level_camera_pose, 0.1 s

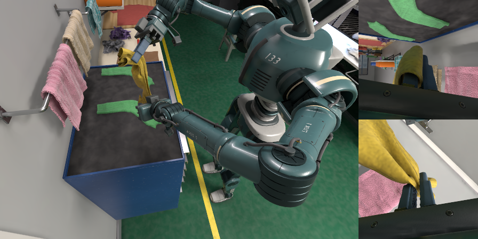R -122 324 484, -45 45 -77, 55 -54 -64, 7. L -117 508 461, -56 53 64, -81 -18 -56, 4. Base. Camera 1639, 3 79 62, 100 -4 0
R470581371455545423555446436007 L471627365444553564419482444004 B500500500

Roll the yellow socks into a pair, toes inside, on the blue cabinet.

R470581371455545423555446436006 L471627365444554563418472451004
